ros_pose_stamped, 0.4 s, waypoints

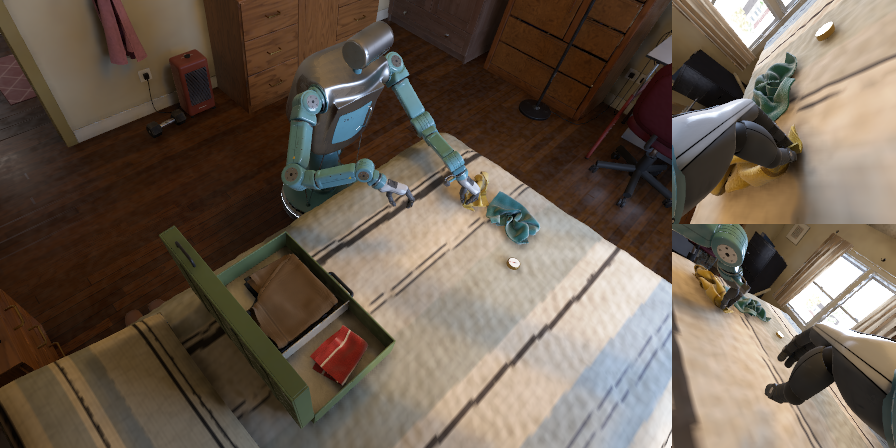R 643 -166 157, 28 19 -94, 77 54 34, 40, tips 15 19 124, 21 74 125, 4 74 125. L 753 177 27, 4 3 -100, -88 -48 -5, 3, tips 12 -36 125, 17 -53 126, 4 -56 126. Base. Camera 1229 -1147 1409, -42 45 -79, 66 75 7
right_pose: {position: {x: 0.6428, y: -0.1664, z: 0.1568}, orientation: {x: 0.456, y: 0.873, z: 0.154, w: 0.081}}
right_gripper: {position: 0.0399}
right_thumb: {thumb_x: 0.0149, thumb_y: 0.0193, thumb_z: 0.1242}
right_index: {index_x: 0.0212, index_y: 0.0741, index_z: 0.1252}
right_middle: {middle_x: 0.0040, middle_y: 0.0743, middle_z: 0.1254}
left_pose: {position: {x: 0.7529, y: 0.1768, z: 0.0266}, orientation: {x: -0.860, y: 0.509, z: -0.010, w: 0.025}}
left_gripper: {position: 0.0028}
left_thumb: {thumb_x: 0.0125, thumb_y: -0.0363, thumb_z: 0.1251}
left_index: {index_x: 0.0167, index_y: -0.0525, index_z: 0.1259}
left_middle: {middle_x: 0.0041, middle_y: -0.0557, middle_z: 0.1260}
base: {forward: 0.0000, left: 0.0000, turn_left: 0.000}

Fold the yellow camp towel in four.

right_pose: {position: {x: 0.6430, y: -0.1664, z: 0.1566}, orientation: {x: 0.456, y: 0.873, z: 0.153, w: 0.081}}
right_gripper: {position: 0.0398}
right_thumb: {thumb_x: 0.0150, thumb_y: 0.0191, thumb_z: 0.1242}
right_index: {index_x: 0.0212, index_y: 0.0741, index_z: 0.1251}
left_pose: {position: {x: 0.7506, y: 0.1739, z: 0.0486}, orientation: {x: -0.860, y: 0.509, z: -0.010, w: 0.024}}
left_gripper: {position: 0.0000}
left_thumb: {thumb_x: 0.0172, thumb_y: -0.0589, thumb_z: 0.1169}
left_index: {index_x: 0.0194, index_y: -0.0364, index_z: 0.1196}
left_middle: {middle_x: 0.0046, middle_y: -0.0479, middle_z: 0.1226}
base: {forward: 0.0000, left: -0.0001, turn_left: 0.000}
